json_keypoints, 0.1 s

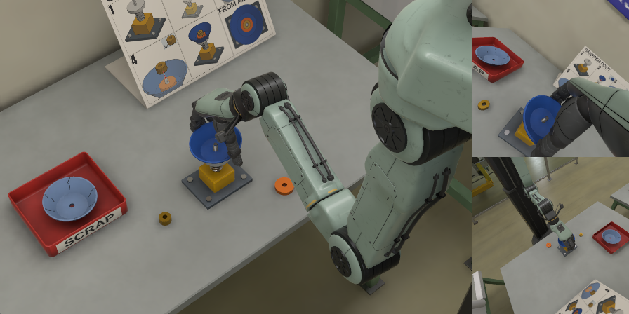R 557 -159 141, 0 0 -100, 98 -21 0, 113, tips 19 -11 148, 27 120 151, 5 121 150, -16 118 146. Base. Camera -127 683 1442, 37 -50 -78, -81 -59 -1
{"arm": {"points": [556.6, -159.1, 261.4, 491.8, -144.7, 141.4, 621.5, -172.7, 141.4], "thumb": [18.7, -11.1, 148.0], "index": [27.4, 120.4, 150.6], "middle": [5.3, 121.0, 149.9], "ring": [-16.0, 118.4, 145.5]}, "base": [0.0, 0.0, 0.000]}

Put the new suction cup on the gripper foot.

{"arm": {"points": [556.6, -159.1, 268.0, 490.6, -144.5, 148.0, 622.8, -173.0, 148.0], "thumb": [19.2, -20.1, 144.0], "index": [27.4, 131.2, 145.5], "middle": [5.3, 130.7, 146.9], "ring": [-16.0, 130.1, 143.6]}}
